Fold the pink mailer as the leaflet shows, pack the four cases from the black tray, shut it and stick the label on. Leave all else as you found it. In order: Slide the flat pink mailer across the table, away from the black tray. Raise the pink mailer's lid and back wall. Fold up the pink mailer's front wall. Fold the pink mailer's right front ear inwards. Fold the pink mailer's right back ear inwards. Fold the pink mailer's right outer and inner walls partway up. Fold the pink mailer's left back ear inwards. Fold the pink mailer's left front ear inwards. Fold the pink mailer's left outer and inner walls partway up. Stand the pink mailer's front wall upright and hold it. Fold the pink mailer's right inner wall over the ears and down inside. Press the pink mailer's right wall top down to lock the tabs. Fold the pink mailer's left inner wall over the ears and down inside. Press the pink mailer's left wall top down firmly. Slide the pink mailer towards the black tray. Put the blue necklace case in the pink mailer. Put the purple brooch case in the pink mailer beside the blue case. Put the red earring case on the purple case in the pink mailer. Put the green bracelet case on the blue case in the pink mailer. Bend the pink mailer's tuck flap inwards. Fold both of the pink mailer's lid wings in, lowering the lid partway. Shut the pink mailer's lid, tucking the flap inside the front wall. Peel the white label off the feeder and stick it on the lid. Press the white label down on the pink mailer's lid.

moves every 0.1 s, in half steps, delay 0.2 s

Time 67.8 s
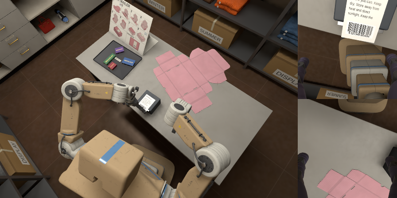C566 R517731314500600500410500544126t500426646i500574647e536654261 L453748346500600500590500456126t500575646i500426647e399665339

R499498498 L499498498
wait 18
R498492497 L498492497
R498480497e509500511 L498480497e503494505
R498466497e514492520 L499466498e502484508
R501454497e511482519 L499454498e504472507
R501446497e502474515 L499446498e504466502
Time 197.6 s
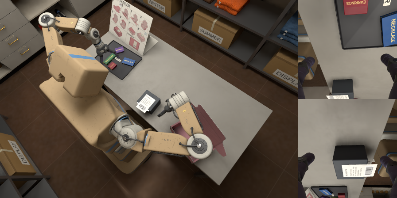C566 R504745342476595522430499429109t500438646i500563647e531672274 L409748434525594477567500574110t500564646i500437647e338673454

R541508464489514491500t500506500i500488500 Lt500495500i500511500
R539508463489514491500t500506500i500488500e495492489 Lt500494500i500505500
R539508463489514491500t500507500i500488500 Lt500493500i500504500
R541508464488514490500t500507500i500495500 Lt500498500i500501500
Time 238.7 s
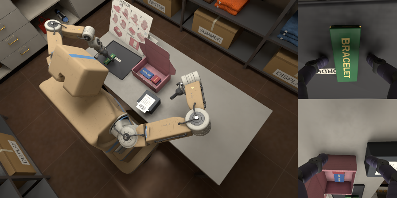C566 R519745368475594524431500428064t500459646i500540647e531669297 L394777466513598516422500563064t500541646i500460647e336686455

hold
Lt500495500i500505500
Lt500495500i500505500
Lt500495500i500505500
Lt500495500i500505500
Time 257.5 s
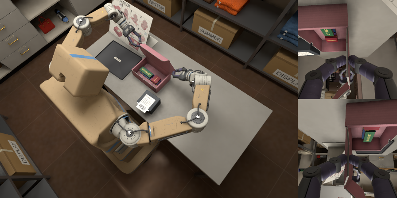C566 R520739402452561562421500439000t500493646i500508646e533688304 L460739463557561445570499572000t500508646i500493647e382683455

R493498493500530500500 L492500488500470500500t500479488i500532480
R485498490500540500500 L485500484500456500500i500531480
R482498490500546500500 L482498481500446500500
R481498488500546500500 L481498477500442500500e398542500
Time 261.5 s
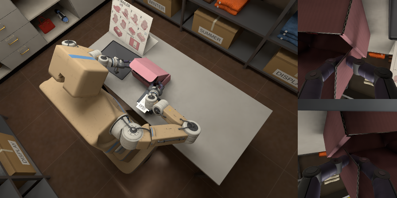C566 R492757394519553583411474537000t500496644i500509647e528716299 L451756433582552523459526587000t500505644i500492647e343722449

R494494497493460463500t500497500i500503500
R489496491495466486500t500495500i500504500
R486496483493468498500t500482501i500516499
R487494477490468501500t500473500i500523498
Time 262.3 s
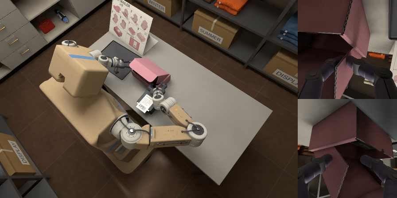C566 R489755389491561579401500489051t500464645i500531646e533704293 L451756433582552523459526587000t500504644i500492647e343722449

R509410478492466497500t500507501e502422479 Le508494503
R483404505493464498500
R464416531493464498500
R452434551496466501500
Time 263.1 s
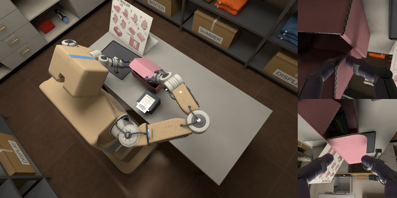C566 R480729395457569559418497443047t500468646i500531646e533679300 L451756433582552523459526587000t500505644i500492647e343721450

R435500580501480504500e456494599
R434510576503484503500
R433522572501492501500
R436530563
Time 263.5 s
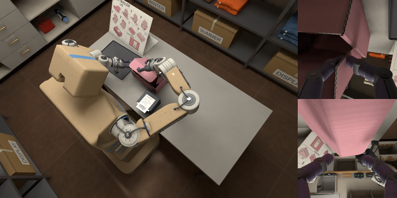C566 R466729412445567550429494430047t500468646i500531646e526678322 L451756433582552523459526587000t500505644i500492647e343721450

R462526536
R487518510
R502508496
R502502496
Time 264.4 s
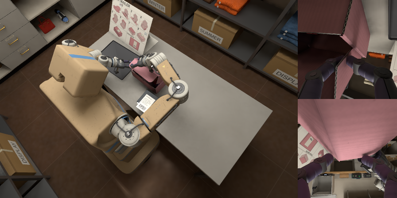C566 R456735424444567549431494428047t500468646i500532646e516682337 L451756433582552523459526588000t500505644i500492647e343721450

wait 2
R502498496
hold
Ri500498501
L503500497515512505500t500493497i500521489
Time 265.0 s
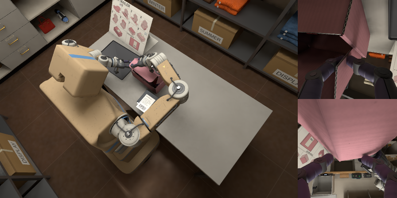C566 R456736423444567549431494428047t500468646i500531646e516683337 L451756433582552523459526588000t500505644i500492647e343721450

R499502496499500501500 L504496496542534513500t500499500i500501500
R499502496497500503500i500499500 L504494493546544514500t500502500i500498500
L499496490524538508500t500504500i500496500
L489496486505532506500t500511500i500490498
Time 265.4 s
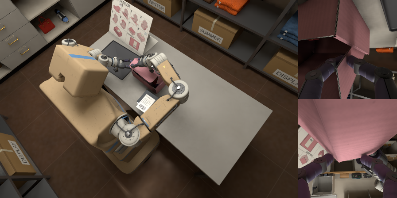C566 R456736423444567548431493428045t500468646i500530647e516683337 L452756433582553520472507596000t500506645i500491648e343720450

L481496482501532507500t500513500i500489498
Ri500501500 L476494487500534511500t500513500i500492499
L473490495501534518500t500504501i500497500
L477492505502534531500
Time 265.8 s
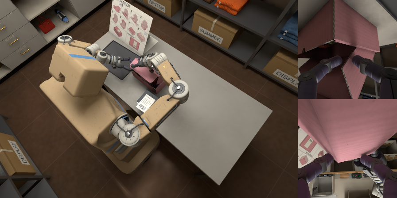C566 R456736423443567548431492428045t500468646i500530647e516683337 L449756430583556502497499600020t500518645i500482646e340714452

R500500497501500499500 L490496512506538544500t500497501
R500500497503500497500t500501500 L497502511506530541500i500501500
L500510506505516523500
R499500496504500496500i500500499 L500516500
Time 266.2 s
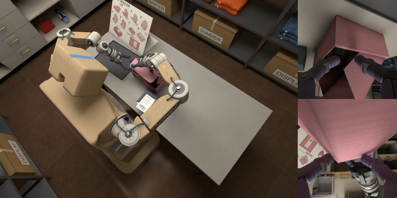C566 R456736423444567548431493428046t500468646i500531647e516683337 L445756431565574484523500597023t500520646i500480646e345704456

R496500496506500495500t500501499 L497516497501500501500
R499500496507500493500 L500512497
R500502497509500492500 L503508497
R500506497513500488500
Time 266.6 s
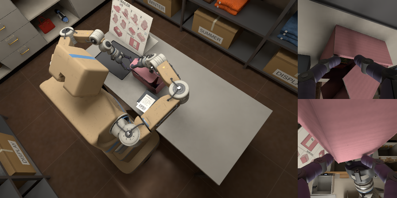C566 R456737423446567550430498428046t500468646i500531646e517683337 L444759431560578483527500596022t500519646i500481646e350703457

R500512497522500479500
R501514499525500477500 Li500499502
R503514500523500478500t500500501
R506514503519500482500
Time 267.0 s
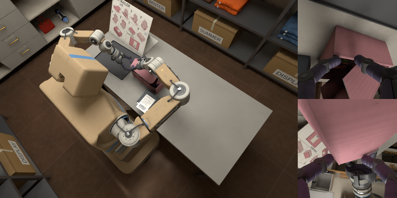C566 R456739423454566559431515429046t500469645i500531646e518683336 L444760431560578483528500596022t500519646i500481645e351703457

R510516505515500486500i500499501
R513516507509500492500t500499500i500499501
R512516510504500496500
R512516510503500497500
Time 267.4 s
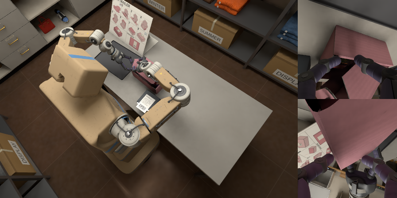C566 R457742425461564567434532431047t500469646i500532647e518686335 L444760431560578483528500596022t500519646i500481646e351703457

R510518507503500497500i500497500 Li500497502
R504518502507500496500i500496500 L499502496
R497520494513502490500 Li500494503
R493522493517500486500i500494499e503516497
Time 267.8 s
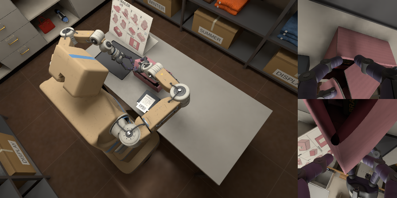C566 R459746426462563568435534432049t500468646i500534647e518688335 L445760432560578483527500596019t500519646i500484646e351704457

R492522491517500486500e503518497 Li500493502
R493520493513500490500i500494499e499526499 Li500492502
R496516493 Li500491502
R497514494500500503500t500501500 Li500491502
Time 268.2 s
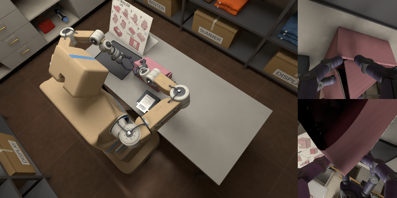C566 R458750425468560574439547436047t500468646i500532647e518691335 L445760432560578483527500596019t500519646i500484646e351704457

R496514493493500507500i500496500 Li500491502
R495512491490500510500 L497498494i500490502
R488516484487500512500t500504499i500496499 L499486496
R486520483484500515500t500510499i500494499 L488468508i500492502
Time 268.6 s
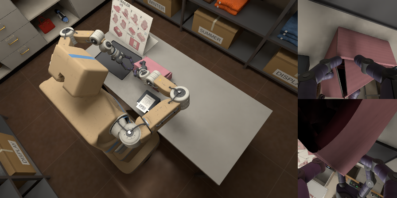C566 R456753424467560573438545436049t500465646i500530647e518694335 L445760432560578483527500596020t500519646i500483646e351703457

R490516490480500519500t500510498 L465450530i500502500
R492514491478500521500 L473444536501508501500i500506499
R493516493483500516500t500506499i500493499 L516448520503524506500
R497516494488500514500i500497499 L559454502504538507500
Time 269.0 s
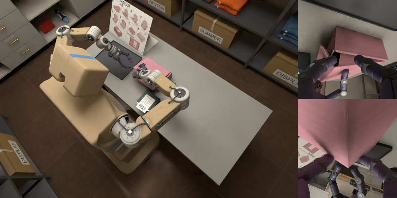C566 R454757421460564565434529431040t500470645i500527646e518696335 L440753436559579483528500596028t500519646i500475648e347700457

R500516494t500497501i500507501 L585460488505544509500i500502499e629460508
R500514494497500503500 L592466481505546509500e642450496
R499512493t500495501 L591468480505544509500e641436477
R500510497497500500500t500496501 L568474485505534506500e608442472
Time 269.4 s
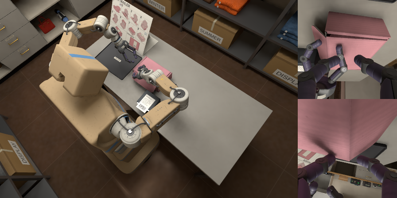C566 R453760421455565561432518429038t500471645i500526646e518698335 L453744436548582470554500584022t500520646i500481647e362693459

R501506499 L534486492
R509484492497502503500t500497502 L507496499
R525452479497506506500
R536440471498514518500
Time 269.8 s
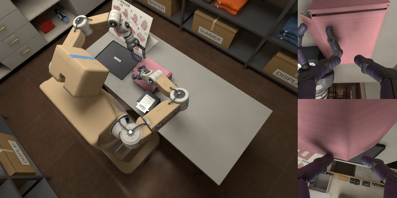C566 R453760420454565560432518429046t500468646i500531647e517699335 L465740433538585463569500572022t500520646i500481647e384682454

R543460464498526532500e543512429
R548482463499534542500t500502499e539534419
R549490465499538548500
R546492465499538548500t500502499
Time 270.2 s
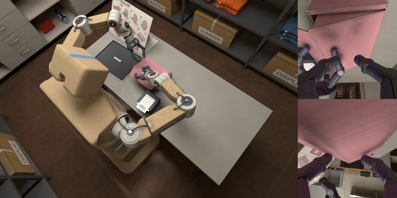C566 R461751414453559566420504440048t500466647i500531647e524697325 L465740434539585463569500572022t500520646i500481647e384682454

R546494465497538547500
R546492465497538547500
R546492465500538547500
R545492466500538547500
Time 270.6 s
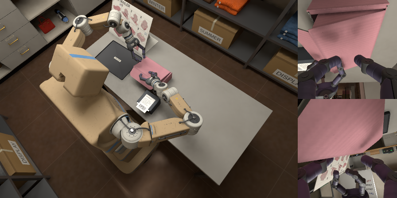C566 R472750407456544578411473465046t500468646i500531647e530706307 L465740434539585463569500572022t500520646i500481647e383682454

R545494466499538545500
R545494466499536545500
R545494466497538547500
R543492467497538547500e493510452
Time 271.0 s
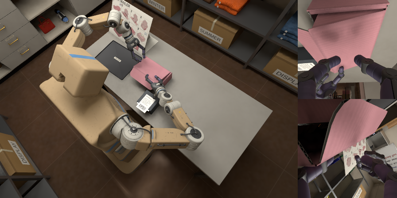C566 R483748400467531589419442490045t500469646i500531647e530713290 L465740434539585463569500572022t500520646i500481647e383682454

R542492466500538547500e491506456
R543492467500538547500e490508457
R543490467499538545500
R542490469499538545500
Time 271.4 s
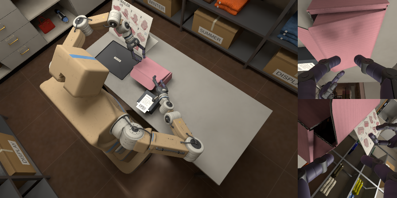C566 R493747393484524596444418511046t500469646i500531647e528716278 L465740434539585463569500572022t500520646i500481647e384682454

R542488469499538545500
R542490469499538545500
R542490469499538545500
R535492476499530537500
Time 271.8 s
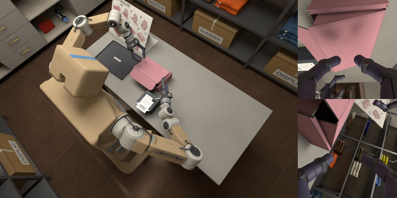C566 R503745386503523597480405523046t500469646i500531647e526716269 L465740434539585463569500572022t500520646i500481647e384682454

R516494488500516517500
R500496497500504503500
hold
hold
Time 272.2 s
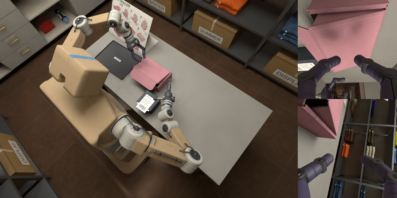C566 R510744382515526595505403526046t500469646i500531647e525715265 L465740434539585463569500572022t500520646i500481647e384682454

hold
hold
R494498503 L497498503
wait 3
R496498498496486484500t500505500i500495500 L476500504510512482500t500501500i500499500
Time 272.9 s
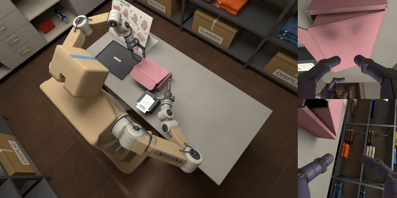C566 R509744383515526595504403526046t500469646i500531647e525716266 L465740434539585463569500572022t500520646i500481647e384682454

R494500500492472469500t500504500i500498500 L454502510519524462500
R492500500490466463500t500507499i500489498 L446500513521528455500
R493502501488466461500t500504500i500496500 L446500513523528454500
R496502498488466461500t500505500i500495500 L447500511523528454500
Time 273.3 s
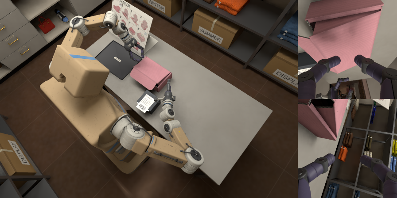C566 R509744383508527596491404528040t500472646i500528647e526713265 L461741435546582466574485566023t500520646i500481647e374685457

R496502498488464461500t500504501i500497501 L447502511523528454500
R494502500490464463500t500504500i500496500 L449502513522528457500
R496502501490466463500t500506498i500491497 L449502513522528457500
R496500501490466463500t500515494i500479492e512476522 L449502513523528454500
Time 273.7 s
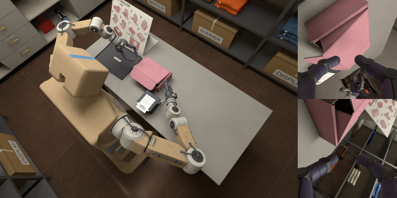C566 R507745383493535593457414528029t500477646i500523646e528706264 L450741438565568467575450544024t500521646i500480647e349693458

R494500500490468463500t500504499i500495499 L453504511523528454500
R494500500490466463500t500506499i500491498 L457508507523528454500
R493500501490466463500t500492504i500511505 L465512500522528457500
R496500501488466461500 L473518489524528455500
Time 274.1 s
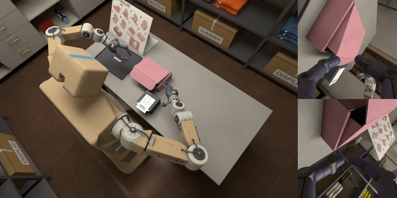C566 R506746383481545587429433519003t500489642i500508642e530702268 L440742441578551463560422518024t500521646i500480647e331697453

R493502501488466461500t500493502 L484524480523528454500
R493500501490468463500 L489524477523528454500
R493500501490466463500 L489526474524528455500
R494500500490466463500 L489526474524528455500
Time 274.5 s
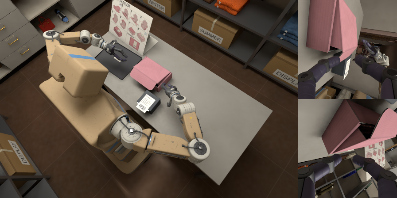C566 R505748383474558577410457503019t500481646i500517647e532698274 L434745439582531453532405494024t500521646i500480647e326701450

R492502500488466461500 L489528474524528455500
R490502501490468463500e506466553 L492526477522528457500
R489506503491468464500e503470555 L497526473522526457500
R477528516492478474500 L520530457516518468500
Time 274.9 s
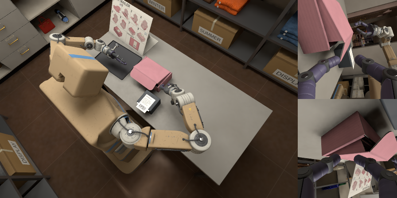C566 R504749383474571566403483481022t500480646i500519647e534693284 L432751434578514440496404474024t500521646i500480647e331708450

R465548527496490487500 L540532443509510483500
R474538519499496496500 L532522461504504493500
L512506483501502499500
hold
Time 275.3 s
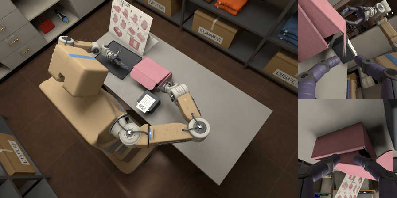C566 R499755387478579558406499465022t500480646i500519647e534692296 L435758425571503430470411465024t500521646i500480647e341716451

R497496497
hold
hold
R500498497
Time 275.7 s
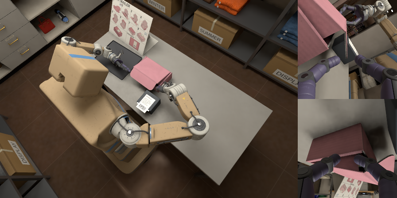C566 R498757388478579558406500465022t500480646i500519647e534693297 L437759423570503429469412465024t500521646i500480647e342717451

R502498496 L501496499
hold
hold
hold
R497502503 L506496492
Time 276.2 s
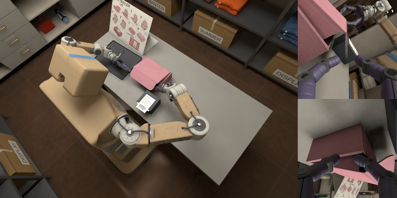C566 R498757388478579558406500465022t500480646i500519647e534693297 L437759423570503429469412465024t500521646i500480647e342717451

R491506505 L512494486
R488508508 L513494482
R488508508 L513494482
R490508504 L513494482
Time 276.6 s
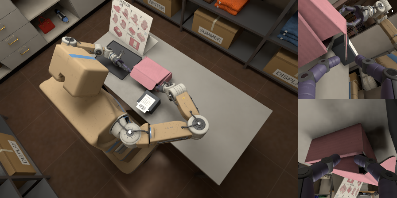C566 R497758389478579558406500465022t500480646i500519647e534694298 L439758422570503429469412465024t500521646i500480647e343717451

R494508500 L513494482500498500500
R497512500 L515496483
R500514500i500502501 L512498486
R501514499499500499500i500503502 L507498493
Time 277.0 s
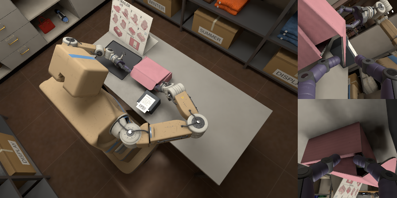C566 R495759390478578558406500465020t500480646i500517645e533695300 L442757418571503430469412465024t500521646i500480647e344718451

L503498497
Ri500504503
hold
Ri500505504
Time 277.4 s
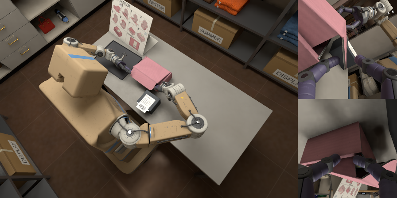C566 R495760390477578558407499464020t500480646i500517645e533695300 L443758417571503430469412465024t500521646i500480647e345718451

Lt500495500i500505500
Ri500506504
Ri500506504 L500500500t500495500i500505500
Ri500506505 Lt500494500i500505500
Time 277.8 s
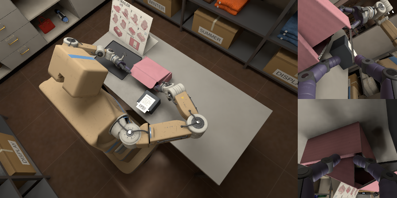C566 R495759390477578558407499464020t500480646i500517645e533695300 L443758417571503430469412465020t500519646i500482647e345718451

Ri500507505 L501500499t500499500i500505500
Li500505500
L500496500499500501500i500505500
Ri500508504 L500488500497500503500i500505500
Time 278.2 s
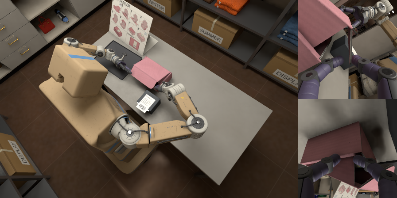C566 R495759390477578558407499464021t500480646i500517646e533695300 L444758417571503430469412465010t500514647i500488647e346719451

L501482501496500504500i500505500
Ri500509504 L503472503493500507500t500498499i500501499
L505462506488500511500t500492497i500509496
L510452510484500512500t500495500i500503500
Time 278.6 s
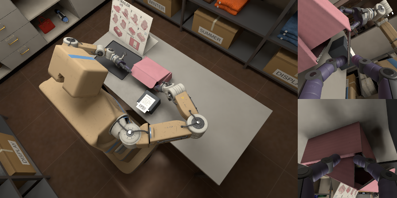C566 R496759390477578558407499464021t500480646i500518646e533695300 L444756417571503430471410467006t500515646i500493647e345718451

Ri500509505 L512448513483500514500t500496501
L514448517483500516500t500496498i500507496
Ri500510505 L516452517484500515500t500487493i500520488
L518456519486500511500t500479487i500531478
